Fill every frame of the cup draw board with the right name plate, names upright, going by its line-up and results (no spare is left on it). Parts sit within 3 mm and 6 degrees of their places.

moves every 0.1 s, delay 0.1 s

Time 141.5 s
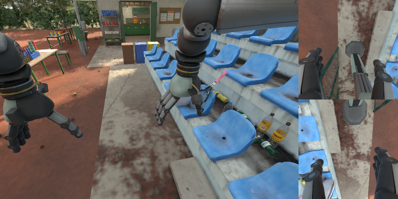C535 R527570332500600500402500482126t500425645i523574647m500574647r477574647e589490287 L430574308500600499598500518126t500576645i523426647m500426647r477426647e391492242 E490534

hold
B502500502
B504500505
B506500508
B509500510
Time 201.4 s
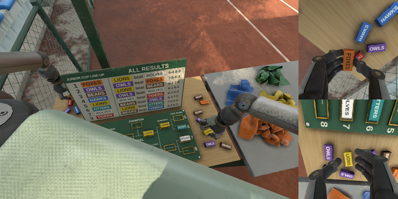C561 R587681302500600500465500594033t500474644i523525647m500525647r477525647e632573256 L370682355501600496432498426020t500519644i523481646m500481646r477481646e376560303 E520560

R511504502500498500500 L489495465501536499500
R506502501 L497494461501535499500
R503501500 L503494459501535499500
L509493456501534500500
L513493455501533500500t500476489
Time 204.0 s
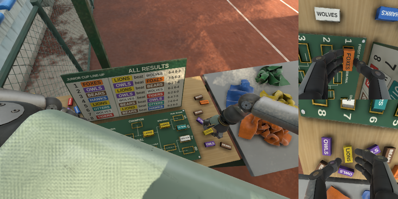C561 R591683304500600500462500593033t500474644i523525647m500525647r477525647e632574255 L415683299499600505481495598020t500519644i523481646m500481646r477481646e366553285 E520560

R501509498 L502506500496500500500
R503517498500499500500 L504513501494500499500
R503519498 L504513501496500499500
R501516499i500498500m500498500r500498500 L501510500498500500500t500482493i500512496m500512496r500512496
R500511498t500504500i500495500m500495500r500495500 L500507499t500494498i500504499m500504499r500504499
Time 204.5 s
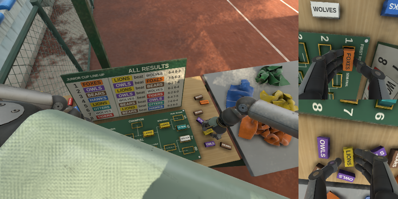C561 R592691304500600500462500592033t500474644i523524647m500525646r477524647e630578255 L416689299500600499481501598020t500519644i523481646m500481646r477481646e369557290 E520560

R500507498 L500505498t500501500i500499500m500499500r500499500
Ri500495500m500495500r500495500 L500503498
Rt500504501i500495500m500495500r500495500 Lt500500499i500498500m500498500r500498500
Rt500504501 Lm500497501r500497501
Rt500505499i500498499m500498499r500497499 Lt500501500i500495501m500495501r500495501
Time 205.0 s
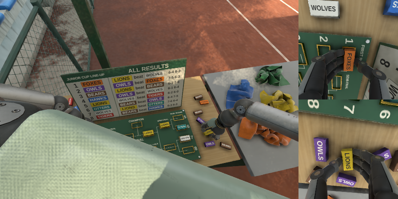C561 R592693304500600500462500592024t500477645i523519647m500519647r477519647e629579256 L415690300500600498481501598023t500523644i523481646m500482646r477482645e369558291 E520560

Rt500518493i500492497m500492497r500491497 Lt500504500i500491501m500491501r500491501
R500497499t500528485i500486494m500486494r500486494 L500500499t500506500m500490501r500489501
R500485499t500525487i500487495m500487495r500487495e504490501 L500487498i500496500m500490501r500489502
R498472500t500525488i500485495m500486495r500485494 L498473498500498500500t500503501m500497501r500497501
R489472504500502500500t500524489m500485495 L484474497501491500500m500501500r500501500
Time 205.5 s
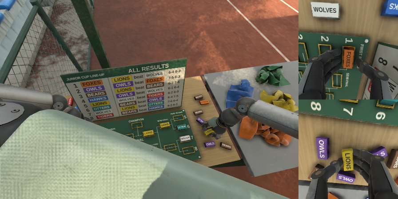C561 R592688304500600500462500592020t500480644i523518646m500518646r477518647e631577255 L416686299500600498480502598038t500527644i523473647m500472646r477471647e368556289 E520560

R477478510500504500500t500525488i500484494r500484494 L468483498501483501500r500503500
R463483518500505500500e494500513 L452491503500474500500e489481468
R451488525500506500500e472505538 L440495512500468500500
R446495527499507499500e463506546 L440498524501466500500
R447499527499506499500e460508541 L446499535501466500500
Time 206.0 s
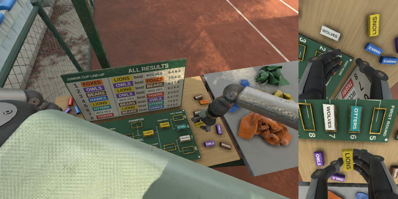C561 R571679315500600500471500596020t500480644i523518646m500518646r477518646e620576271 L389679305500600499435501576037t500528645i523473647m500474646r477474647e362545273 E520560

R454502523500505500500e463510531 L455499545501466500500
R463505519500505500500e467509524 L462498550500466501500
R472507513500504500500e473507518 L469498555500465501500
R479506509500503501500 L475498557501466501500
R486505506 L481501553501470500500
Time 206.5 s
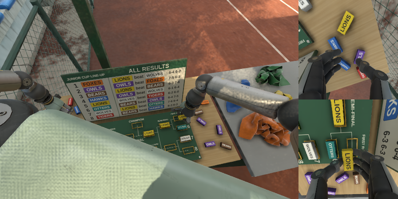C561 R552681324500600499479501598020t500480644i523518646m500518646r477518646e606580282 L370679329500600499404500527037t500528645i523473647m500474646r477474647e365549279 E520560

R491503504501501500500 L486504546501474500500
R495501501 L491506535500480501500
R499500500 L495506525500485501500
R500500499 L497505515501490501500
L498503509501494501500
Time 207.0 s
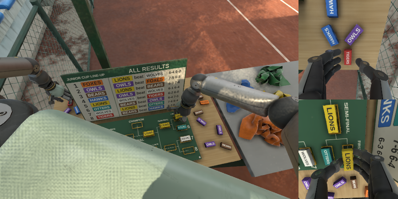C561 R548683325500600500480500598020t500480644i523518646m500518646r477518646e601581283 L363683350500600500401500486037t500528645i523473647m500474646r477474647e373557297 E520560

L499501504501497500500
L500500501
L500500499
L500499499500500500500
hold
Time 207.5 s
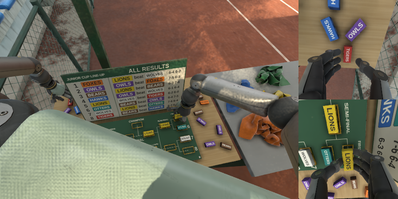C561 R548683326500600500480500598020t500480644i523518646m500518646r477518646e601582284 L363684352500600500401500483037t500528645i523473647m500474646r477474647e374558299 E520560

L501499499
R501500499 L501501499
R501506499503500501500 L501508499
R501513499505500501500 L501516500
R501514499 L502518501
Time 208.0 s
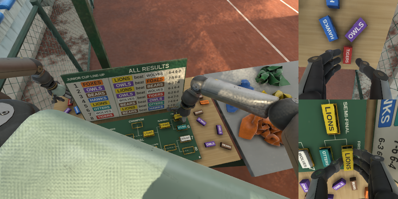C561 R548686326499600504480496598020t500480644i523518646m500518646r477518646e602583282 L363688353500600500401500483037t500528645i523473647m500474646r477474647e376561301 E520560

R502511499t500519492i500488496m500488496r500488496 L501516500t500497500i500502500m500501500r500502500
R501507499501500501500t500507498i500496499m500496499r500496499 L500511499t500494500i500505500m500505500r500505500
R500504498t500499500i500501500m500501500r500501500 L501505499i500508500m500508500r500505500
R501502498 L501501498t500494500i500505500m500505500r500505500
Ri500501500m500501500r500501500 Lt500494500i500505500m500505500r500505500
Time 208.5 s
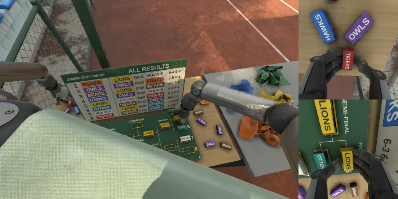C561 R548690326498600505480495598023t500479644i523519647m500519647r477519647e602585281 L363693353500600500401500483027t500524645i523479647m500478647r477478647e378564303 E520560

R501500499t500500499i500501500m500501500r500501500 Lt500495500i500505500m500505500r500505500
Rt500498500i500503500m500503500r500503500 Lt500488495i500506498m500506498r500506498
Rt500494500i500507500m500507500r500507500 Lt500477489i500512496m500512496r500512496
Rt500492501i500505500m500505500 L500499499t500473486i500513494m500513494r500513494
Rt500492501r500504500 Lt500477489i500512495m500512495r500512495
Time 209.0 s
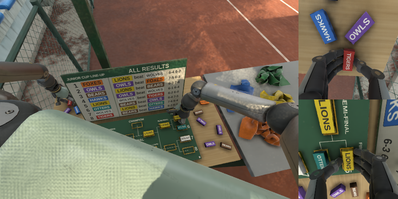C561 R549690326499600505480495598033t500474644i523525647m500525647r477525647e602585281 L363694353500600500401500483020t500519644i523481646m500481646r477481647e378564303 E520560

Rt500496501 Li500513495m500513495r500513495
Rt500500501 Lt500477489i500514495m500514495r500514495
R501497499t500502500 L501496499t500475488i500515495m500515495r500515495
R501484499 L501484499
R502472499 L501472496
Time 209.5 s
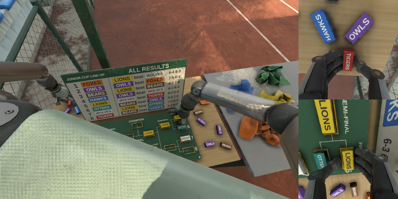C561 R549687326499600505480495598036t500472645i523526647m500525647r477526647e603584281 L363691353500600500401500483020t500519644i523481646m500481646r477481646e377563302 E520560

R511472498499500500500 L501474481
R522477498 L504481465500502500500
R535480499498500499500e519482494 L508482451500503500500
R544479500498500499500e522480491 L513480441500505500500
R543482500498500500500e521484489 L519481439500507500500e482478454
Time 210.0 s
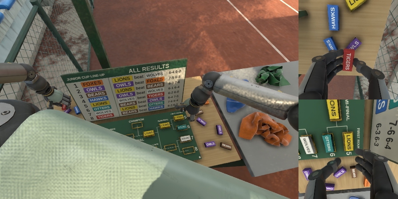C561 R560676326500600503480497598036t500472645i523526647m500526647r477526647e610578279 L366681337500600500401500486020t500519644i523481646m500481646r477481646e368553289 E520560

R538486499498500500500e517488490 L526484440500509500500e487481456
R530490500e511491493 L537488447500512500500e492485467
R523493500499500499500e507493495 L546491453499515500500e497489479
R515495500 L555495464500516499500e499496493
R509497500 L560497472500516499500e501503507
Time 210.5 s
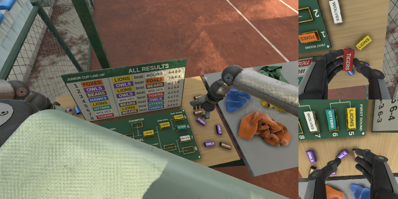C561 R577670327500600500480500598036t500472645i523526647m500526647r477526647e619571275 L385674309499600501400499508020t500519644i523481646m500481646r477481646e362543269 E520560

R505498499 L561498478499516500500e503510519
R503499499 L562499482499516500500
L564499485500516500500
L566500485500516499500
L565500487499516499500
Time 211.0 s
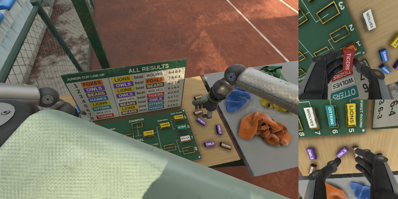C561 R578669327500600500480500598036t500472645i523526647m500526647r477526647e620570274 L419673299500600501408499538020t500519644i523481646m500481646r477481646e364549280 E520560

L565500488499515500500
L567500487500515500500
L567500488500515500500e566540567
R501499498 L565500488500515500500e578535563
L566500488500514500500
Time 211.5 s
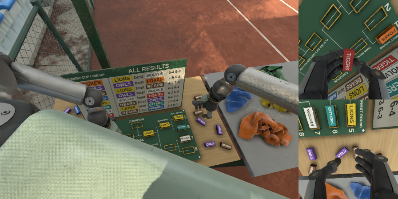C561 R578669327500600500480500598036t500472645i523526647m500526647r477526647e620570273 L458674293500600500424500565020t500519644i523481646m500481646r477481646e395572319 E520560

L566500486500513500500
L567500485500513500500t500476489e596521529
L567501485500513500500e603502524
L566501485500514500500e603488516
L566502486500516500500e596482505
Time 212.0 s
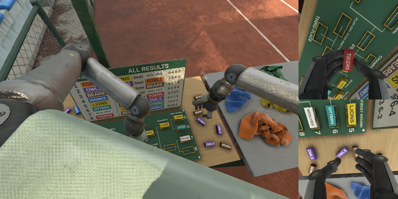C561 R578669327500600500480500598036t500472645i523526647m500526647r477526647e620570273 L490675287500600500440500580020t500519644i523481646m500481646r477481646e435580334 E520560

L565503486500519500500e580490493
L565504487500519500500e565499485
L562505487500517500500
L563507488500514499500
L561509488499510499500
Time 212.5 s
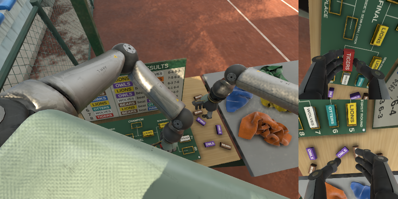C561 R578669327500600500480500598036t500472645i523526647m500526647r477526647e619570273 L525677281499600500470499595020t500519644i523481646m500481646r477481646e478576331 E520560

L556509488499507499500
L546508491500504499500
L535506493501503499500
L526504495
L516503496500501499500
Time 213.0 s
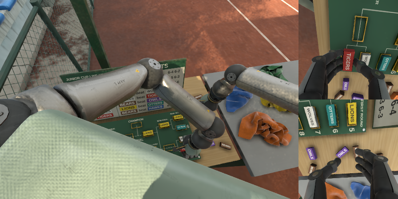C561 R578669327500600500480500598036t500472645i523526647m500526647r477526647e619570273 L553682276499600500480500598020t500519644i523481646m500481646r477481646e500580316 E520560

L510502498
L505500499
L501500499
L500500499
hold
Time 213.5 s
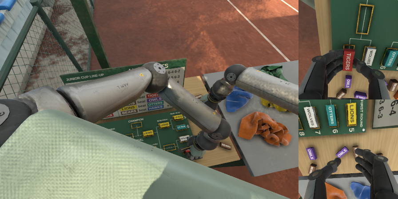C561 R578669327500600500480500598036t500472645i523526647m500526647r477526647e619570273 L556683276500600500480500598020t500519644i523481646m500481646r477481646e502580313 E520560

hold
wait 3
R497499500 L497499500
hold
hold
hold
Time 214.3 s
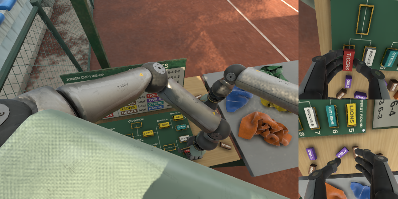C561 R577669327500600500480500598036t500472645i523526647m500526647r477526647e619570274 L556683276500600500480500598020t500519644i523481646m500481646r477481646e502580314 E520560

L499508501498500500500
L499516502496500500500
L498515502
L498510500t500482493i500512496m500512496r500511496
L499507499t500494498i500504499m500504499r500504499
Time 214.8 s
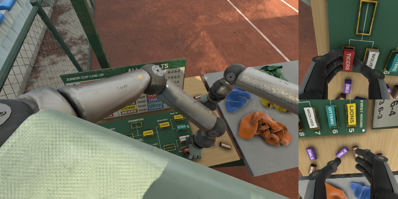C561 R577669327500600500480500598036t500472645i523526647m500526647r477526647e619570274 L556688276500600496480504598020t500519644i523481646m500481646r477481646e500583313 E520560

L500505499t500501500i500499500m500499500r500499500
L499504500
Li500498500m500498500
Lt500500499r500497501
Lt500502500i500497500m500497500r500495502
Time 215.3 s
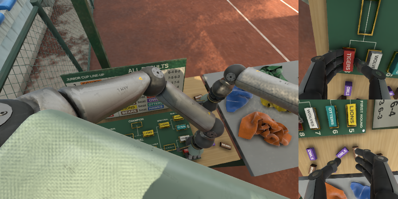C561 R578669327500600500480500598036t500472645i523526647m500526647r477526647e619570274 L556690276501600496481504598024t500522645i523480646m500480646r477481645e501584313 E520560

Lt500505500i500495500m500495500r500491502
L499500500t500507500r500490502
L499488500t500505500r500489502
L496475499r500494501
L483474500500496500500r500500501
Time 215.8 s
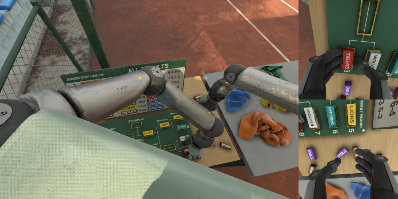C561 R577669327500600500480500598036t500472645i523526647m500526647r477526647e619570274 L556688276500600496480504598034t500527645i523475646m500475646r477473646e500583314 E520560

L467481500500491500500r500503500
L451489501500486501500
L440493502500483501500e465494526
L436497502501483501500e463492525
L434499502501483501500e457498522
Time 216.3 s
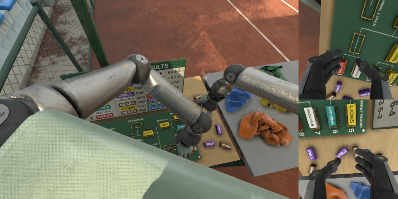C561 R577669327500600500480500598036t500472645i523526647m500526647r477526647e619570273 L533679277501600497459503591036t500528645i523474646m500475646r477474647e483579327 E520560

L435500500500483501500e452504518
L435500501500483501500e448504515
L435500501500483501500e445503512
R499499499 L434500501500482501500e436505508
L434500502501482501500e429505504
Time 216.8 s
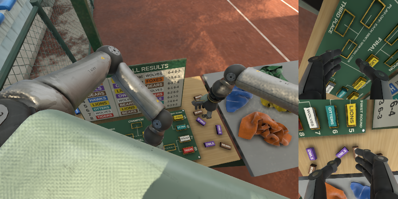C561 R577669327500600500480500598036t500472645i523526647m500526647r477526647e619570273 L498679277500600497432502573036t500528645i523474646m500475646r477474647e453582335 E520560

L434500502501483501500e425499499
L435500501500483500500e419491491
L436500501500483500500
L438500501501484501500
L441500500501484501500
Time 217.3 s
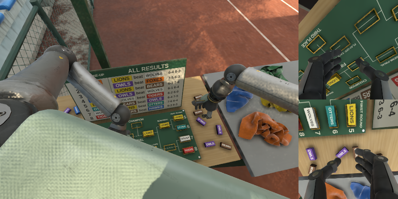C561 R578669327500600500480500598036t500472645i523526647m500526647r477526647e619570273 L467679278501600498413502550036t500528645i523474646m500475646r477474647e417579330 E520560

L443500501500484500500
L444500501500485500500
L443500500501485500500
L441499501501484500500
L440499501501484500500
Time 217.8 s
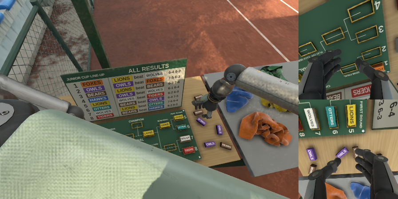C561 R578669327500600500480500598036t500472645i523526647m500526647r477526647e620570273 L432679279500600499402500519036t500528645i523474646m500475646r477474647e369557291 E520560

Re499500501 L438500501501483500500e478460447
L439500501501483500500
L442502501500485501500
L457505502501488500500
L468507500501491500500
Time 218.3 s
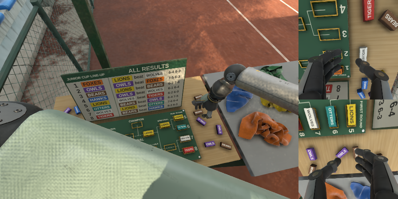C561 R578669327500600500480500598036t500472645i523526647m500526647r477526647e620570274 L403680280500600499400500491036t500528645i523474646m500475646r477474647e363542272 E520560

L477507499500493500500
L485505499500495500500
L492504499
L496502499500499501500
hold
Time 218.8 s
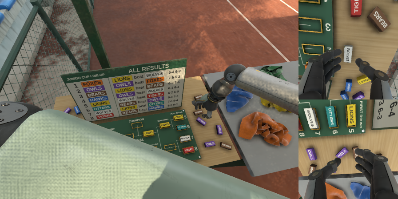C561 R578669327500600500480500598036t500472645i523526647m500526647r477526647e620570274 L391684280500600500402500480036t500528645i523474646m500475646r477474647e362541271 E520560

L500499499
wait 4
L502499498
L503499498
hold
hold
